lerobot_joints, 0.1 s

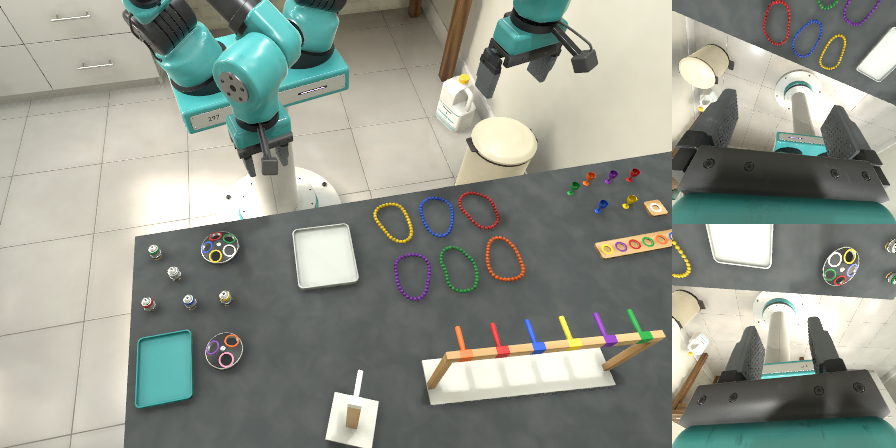R joints -22 30 105 -23 56 34, 580 -124 1039, -1 0 -100, 5 -100 0, 50. L joints -9 31 74 -20 79 14, 673 292 1157, 0 0 -100, 0 -100 0, 94. Camera 1138 -224 1660, -51 22 -83, 39 92 0
{"right_j1.pos": -22.0, "right_j2.pos": 29.6, "right_j3.pos": 104.9, "right_j4.pos": -22.7, "right_j5.pos": 55.8, "right_j6.pos": 34.0, "right_grip.pos": 53, "left_j1.pos": -9.2, "left_j2.pos": 31.1, "left_j3.pos": 74.3, "left_j4.pos": -20.2, "left_j5.pos": 78.6, "left_j6.pos": 13.8, "left_grip.pos": 100}

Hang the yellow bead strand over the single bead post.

{"right_j1.pos": -24.5, "right_j2.pos": 34.8, "right_j3.pos": 101.7, "right_j4.pos": -22.3, "right_j5.pos": 54.2, "right_j6.pos": 35.7, "right_grip.pos": 44, "left_j1.pos": -9.2, "left_j2.pos": 31.0, "left_j3.pos": 74.3, "left_j4.pos": -20.1, "left_j5.pos": 78.6, "left_j6.pos": 13.8, "left_grip.pos": 100}
